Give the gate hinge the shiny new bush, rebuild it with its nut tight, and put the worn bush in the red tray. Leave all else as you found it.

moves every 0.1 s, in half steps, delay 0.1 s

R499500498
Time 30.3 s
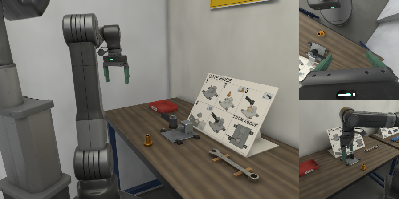C516 R456555537500600500413500549110e446493445

B502503500
B506512500
B511524500
R497500505 B516535500
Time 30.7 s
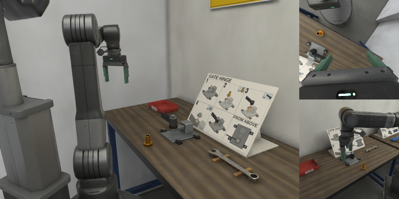C516 R453555541500600500413500549110e443493449

B521544500
B525550500
B527555500
R500500500 B527556500
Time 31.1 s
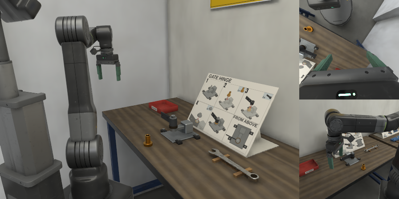C516 R439555561500600500413500549110e430493469

B526555500
B525552500
B522546500
B518538500
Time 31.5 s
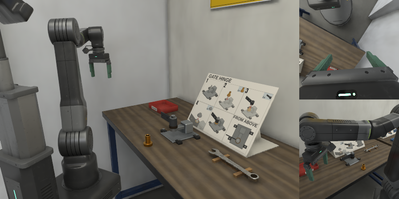C516 R426555580500600500413500549110e418493485

B513527500
B507516500
hold
hold
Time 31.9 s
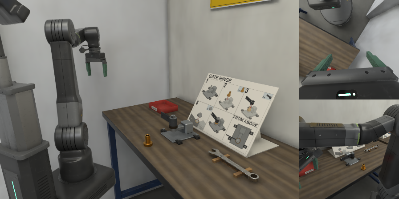C516 R420555589500600500413500549110e410493496

hold
hold
hold
hold
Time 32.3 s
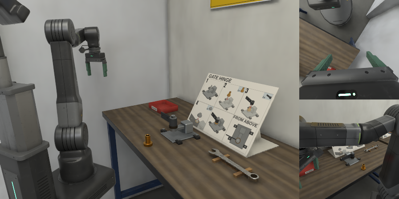C516 R420555588500600500413500549110e410493496

hold
R515502487500510500460
R532506474500524500460
R558512456500544500460
R579518442500560500460
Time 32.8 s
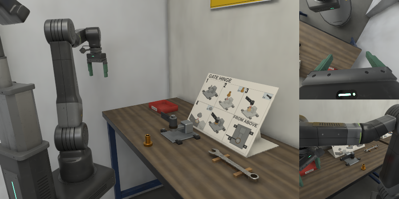C516 R425556585500600500420500560085e411492492

R593520431500570500460
R597522426500574500500
R599522425499574498500
R599522425499574498500
